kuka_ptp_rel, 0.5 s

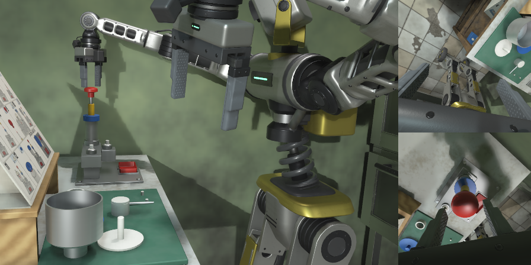R joints 113 52 -102 39 94 -104 29, 502 -531 309, 1 0 -100, -68 -73 -1, 58. L joints 146 72 -124 93 -58 104 -136, 380 375 351, 0 -25 -97, 34 -91 24, 110. Torso joints 475. Base. Camera 544 894 416, -29 -94 -19, -96 29 4

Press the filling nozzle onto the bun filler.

R: PTP_REL {A1 2.92, A2 4.71, A3 0.26, A4 22.54, A5 3.84, A6 -0.74, A7 17.67}
L: PTP_REL {A1 -0.02, A2 -0.03, A3 0.00, A4 -0.05, A5 0.01, A6 0.00, A7 -0.03}
